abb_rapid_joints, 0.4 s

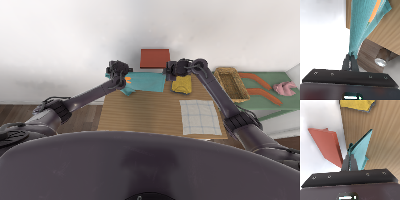R joints 37 23 -39 86 -52 -43 -5, 623 -38 303, 51 36 -78, -81 -8 -57, 4. L joints 36 38 -61 90 51 -93 103, 589 327 304, 41 62 -67, -82 -8 -57, 4. Torso joints 942. Base. Camera 122 7 853, 46 5 -89, 10 -99 0
T_ROB_R: MoveAbsJ [37.1,22.9,-39.0,85.8,-52.2,-43.2,-5.2], vmax, fine, tool0;
T_ROB_R: g_MoveTo 3.5;
T_ROB_L: MoveAbsJ [35.7,37.5,-61.0,90.0,50.7,-93.0,103.5], vmax, fine, tool0;
T_ROB_L: g_MoveTo 3.9;
Set_torso [941.5];
Set_base [0.0,0.0,0.0];

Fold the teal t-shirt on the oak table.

T_ROB_R: MoveAbsJ [31.1,26.6,-41.2,91.4,-46.5,-43.1,-6.7], vmax, fine, tool0;
T_ROB_R: g_MoveTo 1.6;
T_ROB_L: MoveAbsJ [33.6,40.5,-66.7,93.3,54.0,-92.8,107.4], vmax, fine, tool0;
T_ROB_L: g_MoveTo 0.5;
Set_base [0.1,0.0,0.0];
